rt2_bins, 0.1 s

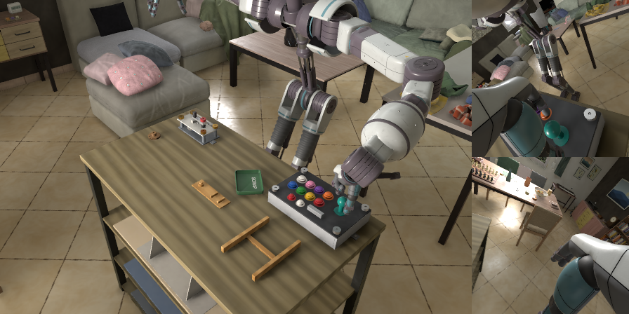R 419 -459 1312, -1 0 -100, 90 -44 -1, 119, tips 21 -14 152, 30 130 154, 6 130 155. L 528 680 1008, 0 0 -100, 58 81 0, 44, tips 21 -14 153, 21 -102 155, 8 -55 93. Base. Camera 1390 1165 1862, -52 -61 -60, -76 65 0

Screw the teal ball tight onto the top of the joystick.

0 128 128 128 128 128 128 0 128 128 128 128 128 128 128 128 128 128 128 128 128 128 128 156 128 128 128 128 128 128 128 128 128 128 128 128
